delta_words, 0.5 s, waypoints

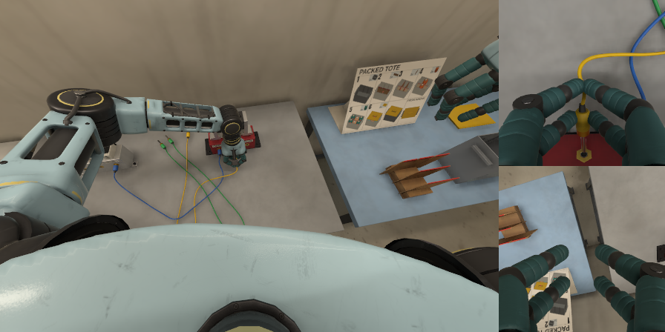R 383 240 238, 0 100 0, -100 0 7, 24, tips 19 -20 131, 19 20 131, -19 20 131, -19 -20 131. L -57 605 312, 1 100 -8, -99 0 -13, 0, tips 18 8 131, 19 -5 131, -19 -11 130, -19 13 130. Base. Camera 1508, 0 90 43, 100 0 0

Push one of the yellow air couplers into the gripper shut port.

R right 0 tipaway 0 open 1t500501499i500500500m500500500r500500500 L left 2 down 1 away 14 tipaway 2t500470479i500542463m500539470r500461471 B500500500
